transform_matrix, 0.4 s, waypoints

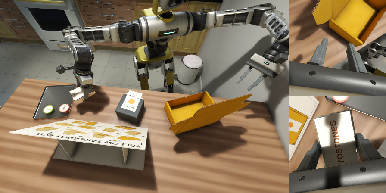R 277 -513 112, 14 -37 -92, -93 -36 1, 72. L 508 213 206, 26 -53 -81, -90 -43 0, 40. Base. Camera 725 -311 660, -51 15 -85, 27 96 1
right matrix: 0.330 -0.934 0.135 0.277 -0.858 -0.357 -0.369 -0.513 0.393 0.005 -0.920 0.112; gripper: 0.072
left matrix: 0.348 -0.901 0.260 0.508 -0.727 -0.434 -0.532 0.213 0.592 -0.004 -0.806 0.206; gripper: 0.040
base: 0.000 0.000 0.000

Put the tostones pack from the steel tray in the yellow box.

right matrix: 0.546 -0.805 0.233 0.355 -0.740 -0.593 -0.317 -0.394 0.393 0.001 -0.920 0.127; gripper: 0.070
left matrix: 0.348 -0.901 0.259 0.508 -0.727 -0.434 -0.532 0.213 0.592 -0.003 -0.806 0.206
